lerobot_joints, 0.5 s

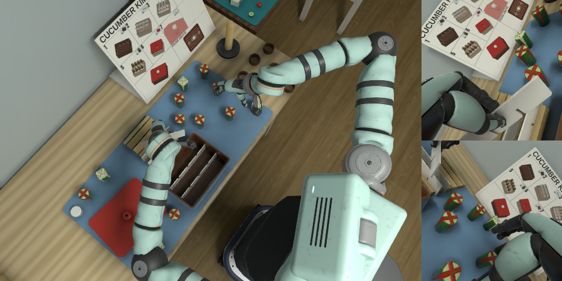R joints 95 89 -78 126 -130 68 -140, 513 -241 164, 0 0 -100, 98 17 0, 81, tips 13 -10 103, 18 89 104, 3 90 105. L joints 82 30 -48 85 77 -92 62, 613 -14 136, 1 0 -100, -87 49 -1, 0, tips 12 -33 105, 18 -43 106, 4 -45 105. Torso joints 170. Base. Camera 300 165 1105, 18 -26 -95, -80 -60 1
{"right_j1.pos": 95.2, "right_j2.pos": 88.7, "right_j3.pos": -78.3, "right_j4.pos": 125.6, "right_j5.pos": -130.0, "right_j6.pos": 68.3, "right_j7.pos": -140.0, "right_grip.pos": 100, "right_thumb_x.pos": 12.6, "right_thumb_y.pos": -10.4, "right_thumb_z.pos": 103.3, "right_index_x.pos": 17.8, "right_index_y.pos": 89.0, "right_index_z.pos": 104.3, "right_middle_x.pos": 3.4, "right_middle_y.pos": 89.6, "right_middle_z.pos": 105.3, "left_j1.pos": 82.4, "left_j2.pos": 29.6, "left_j3.pos": -48.4, "left_j4.pos": 85.5, "left_j5.pos": 77.3, "left_j6.pos": -91.8, "left_j7.pos": 61.9, "left_grip.pos": 0, "left_thumb_x.pos": 12.3, "left_thumb_y.pos": -32.5, "left_thumb_z.pos": 105.0, "left_index_x.pos": 17.7, "left_index_y.pos": -43.1, "left_index_z.pos": 105.8, "left_middle_x.pos": 3.8, "left_middle_y.pos": -45.1, "left_middle_z.pos": 105.2, "t1.pos": 169.7, "forward.pos": 0.0, "left.pos": 0.0, "turn_left.pos": 0.0}

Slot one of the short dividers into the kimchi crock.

{"right_j1.pos": 95.2, "right_j2.pos": 88.7, "right_j3.pos": -78.3, "right_j4.pos": 125.5, "right_j5.pos": -129.9, "right_j6.pos": 68.3, "right_j7.pos": -140.0, "right_grip.pos": 100, "right_thumb_x.pos": 12.6, "right_thumb_y.pos": -10.3, "right_thumb_z.pos": 103.3, "right_index_x.pos": 17.8, "right_index_y.pos": 89.0, "right_index_z.pos": 104.3, "right_middle_x.pos": 3.4, "right_middle_y.pos": 89.6, "right_middle_z.pos": 105.3, "left_j1.pos": 76.5, "left_j2.pos": 32.1, "left_j3.pos": -46.4, "left_j4.pos": 100.7, "left_j5.pos": 96.8, "left_j6.pos": -88.6, "left_j7.pos": 27.9, "left_grip.pos": 0, "left_thumb_x.pos": 13.7, "left_thumb_y.pos": -42.2, "left_thumb_z.pos": 102.1, "left_index_x.pos": 17.0, "left_index_y.pos": -36.9, "left_index_z.pos": 103.7, "left_middle_x.pos": 3.9, "left_middle_y.pos": -42.3, "left_middle_z.pos": 104.0, "t1.pos": 169.6, "forward.pos": 0.0, "left.pos": 0.2, "turn_left.pos": 0.0}
